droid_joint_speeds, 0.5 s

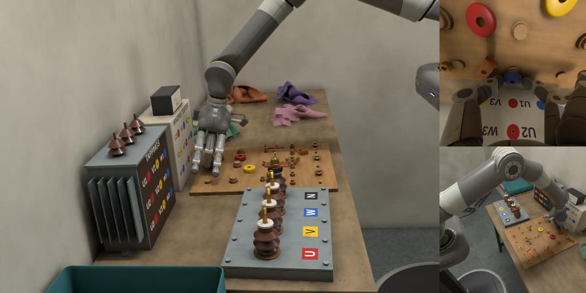R joints 9 58 8 78 -17 36 -101, 782 -38 42, 25 3 -97, -5 100 1, 35, tips 0 -31 176, 30 125 157, 0 28 178, -30 121 161. Torso joints 797. Camera 546 1253 573, 14 -93 -35, -99 -11 -10

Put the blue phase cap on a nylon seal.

[0.00, 0.00, 0.00, 0.00, 0.00, 0.00, 0.00, 0.89, 0.000, 0.015, -0.006, 0.000, -0.016, 0.013, 0.000, -0.026, -0.009, 0.000, -0.021, 0.019, 0.000]
